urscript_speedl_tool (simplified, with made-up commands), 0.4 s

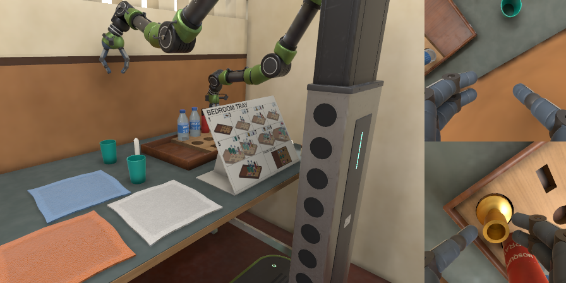R 8 359 1514, 3 100 -4, 35 -4 -93, 39, tips 0 -29 145, 12 27 147, -12 27 147. L -418 75 1241, 0 100 0, -99 0 -14, 42, tips 0 30 146, 12 -29 146, -12 -29 147. Base. Camera 448, 0 31 95, 100 0 0

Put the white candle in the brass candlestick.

right: speedl(in_tool([0.000, 0.000, -0.020, 0.00, 0.00, 0.00]), a=5)
right: rq_move(169)
right: set_thumb([0.000, 0.000, 0.000])
right: set_index([0.000, -0.004, 0.000])
right: set_middle([0.000, -0.008, 0.000])
left: speedl(in_tool([0.000, 0.000, 0.000, 0.00, 0.00, 0.00]), a=5)
left: rq_move(171)
left: set_thumb([0.000, 0.000, 0.000])
left: set_index([0.000, 0.000, 0.000])
left: set_middle([0.000, 0.000, 0.000])
set_base([0.000, 0.000, 0.000])
